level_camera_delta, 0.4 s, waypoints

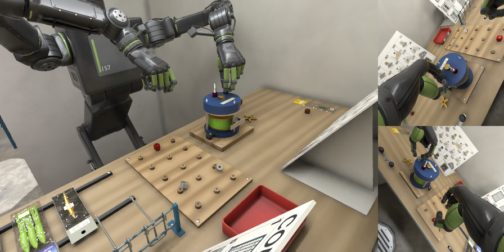R -104 234 624, 0 100 1, 92 0 -40, 13, tips 18 27 106, 18 67 108, 6 43 74, -10 40 66, -22 39 60. L 109 255 705, 1 100 1, -20 -1 98, 17, tips 16 -31 124, 24 -63 126, 6 -62 125, -10 -41 57, -22 -42 51. Base. Camera 408, -3 49 87, 100 7 0

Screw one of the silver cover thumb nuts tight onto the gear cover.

R500500499500499500501t500499500i500501500m500500500r500500500l500500499 L499494498499413500502t499501500i500498500m500498500r500501506l500501503 B500500500
